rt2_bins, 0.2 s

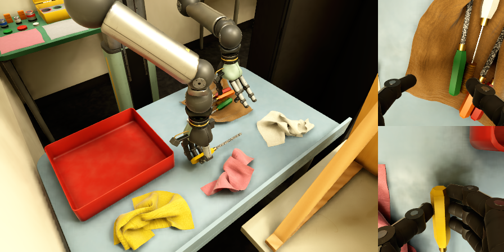R 559 -105 44, 4 -2 -100, -100 -2 -3, 15, tips 0 -17 145, 23 15 147, 0 15 147, -23 14 147. L 413 156 81, 9 0 -100, -98 -15 -9, 60, tips 0 40 145, 23 -100 131, 0 -38 146, -23 -103 129. Base. Camera 974 -440 714, -58 41 -70, 60 80 -2

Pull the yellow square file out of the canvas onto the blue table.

0 130 129 117 128 129 127 254 128 128 128 128 128 128 128 128 128 128 128 128 119 122 128 128 138 130 135 128 128 128 128 128 128 128 128 128 128 128 128 128 128 128
